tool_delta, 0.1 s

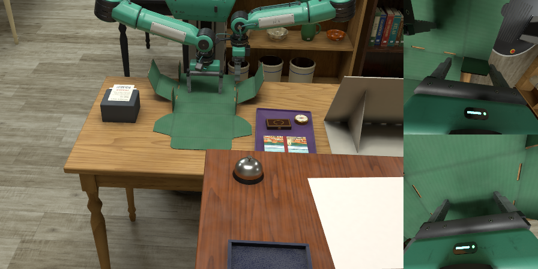R 15 939 1608, 0 100 -1, -100 0 6, 108. L 145 908 1699, -1 100 0, 5 0 100, 91. Base. Camera 954, 0 58 81, 100 0 0

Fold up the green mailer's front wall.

R500501513500500500499 L500485484500500500499 B500500500
